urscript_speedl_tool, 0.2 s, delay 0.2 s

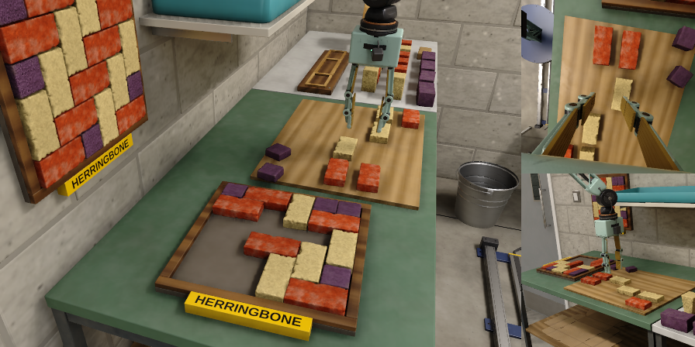R 288 508 1117, 0 100 0, -95 0 30, 66. Base. Camera 622, 0 52 85, 100 -1 0

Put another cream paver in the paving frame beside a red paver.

speedl(in_tool([-0.173, -0.071, 0.069, 0.00, 0.00, 0.00]), a=5)
rq_move(160)
set_base([0.000, 0.000, 0.00])
